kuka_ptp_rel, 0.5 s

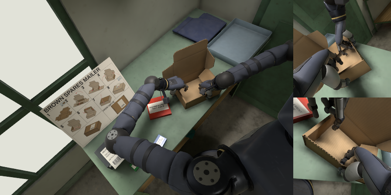R joints 69 37 -95 120 43 -82 88, 420 -83 836, -24 0 -97, 97 1 -24, 26, tips 16 42 122, 20 54 123, 8 112 124, -12 53 121, -28 55 109. L joints 69 39 -86 91 114 -48 -58, 496 41 879, -1 -21 -98, 6 98 -21, 27, tips 15 -16 125, 15 -78 125, 6 -37 78, -10 -40 66, -21 -39 60. Torso joints 693. Camera 70 320 1712, 51 -11 -86, -43 -89 -14

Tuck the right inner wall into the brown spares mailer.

R: PTP_REL {A1 -0.03, A2 -0.08, A3 -0.03, A4 -0.04, A5 -0.05, A6 -0.03, A7 0.04}
R: GRIP(10.9)
L: PTP_REL {A1 2.99, A2 1.31, A3 -0.13, A4 1.94, A5 1.25, A6 -1.16, A7 1.88}
L: GRIP(30.1)
L: SET_middle({middle_x 0.8, middle_y -5.7, middle_z -3.3})
